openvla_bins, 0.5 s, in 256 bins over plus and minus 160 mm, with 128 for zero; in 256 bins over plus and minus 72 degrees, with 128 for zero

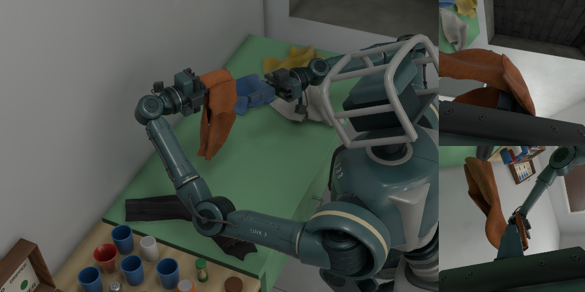R 90 -128 1816, -86 37 -36, 49 39 -78, 0. L 0 -171 1732, 82 -41 41, 0 -71 -71, 4. Base. Camera 2174, -8 -72 -68

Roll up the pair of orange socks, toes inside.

128 128 128 128 128 128 0 130 130 128 99 141 116 0 128 128 128
